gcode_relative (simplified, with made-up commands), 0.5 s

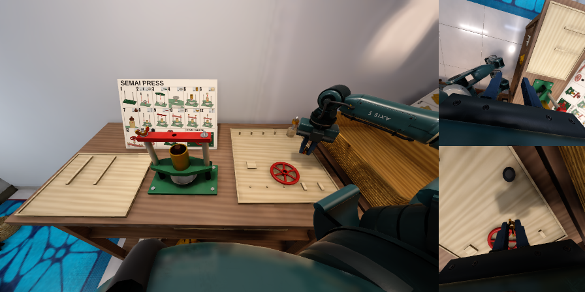R 340 -495 82, 0 -1 -100, -77 -64 1, 15. L 326 271 301, 0 0 -100, 91 -41 0, 42. Base. Head -24 42. Camera 106 -34 466, 68 -30 -67, -41 -91 0

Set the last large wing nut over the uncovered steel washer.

T1 G91 G1 X25.8 Y112.6 Z55.9 A0.6 B0.3 C43.7 S0.0
